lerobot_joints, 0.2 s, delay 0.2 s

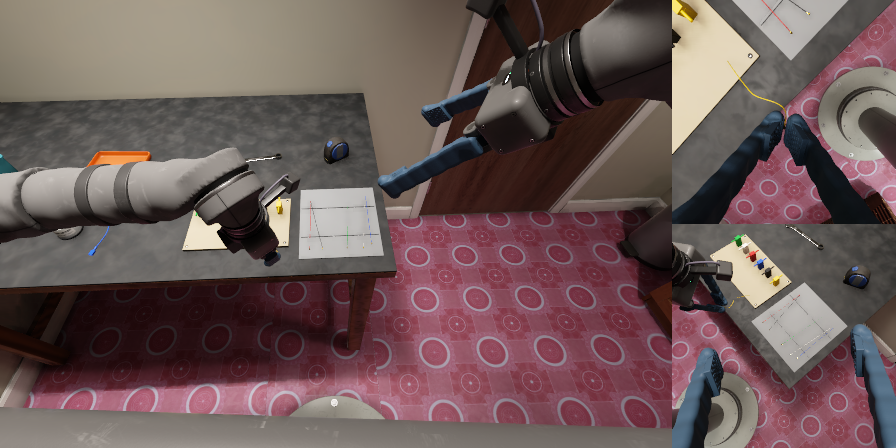R joints 75 49 -44 139 -127 104 -12, 417 -92 1156, 41 51 -76, 87 -47 15, 124. L joints 70 45 -82 135 -153 114 -2, 398 141 905, 20 -3 -98, -77 -63 -14, 2. Camera 94 2 1418, 60 2 -80, 3 -100 0
{"right_j1.pos": 75.3, "right_j2.pos": 49.2, "right_j3.pos": -44.4, "right_j4.pos": 138.8, "right_j5.pos": -126.7, "right_j6.pos": 104.3, "right_j7.pos": -11.9, "right_grip.pos": 100, "left_j1.pos": 70.3, "left_j2.pos": 45.0, "left_j3.pos": -81.9, "left_j4.pos": 134.6, "left_j5.pos": -153.4, "left_j6.pos": 114.3, "left_j7.pos": -1.8, "left_grip.pos": 2}

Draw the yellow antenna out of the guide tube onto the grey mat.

{"right_j1.pos": 75.2, "right_j2.pos": 49.2, "right_j3.pos": -44.4, "right_j4.pos": 138.8, "right_j5.pos": -126.7, "right_j6.pos": 104.3, "right_j7.pos": -11.9, "right_grip.pos": 100, "left_j1.pos": 74.2, "left_j2.pos": 43.5, "left_j3.pos": -80.1, "left_j4.pos": 135.8, "left_j5.pos": -149.8, "left_j6.pos": 118.2, "left_j7.pos": -1.7, "left_grip.pos": 3}
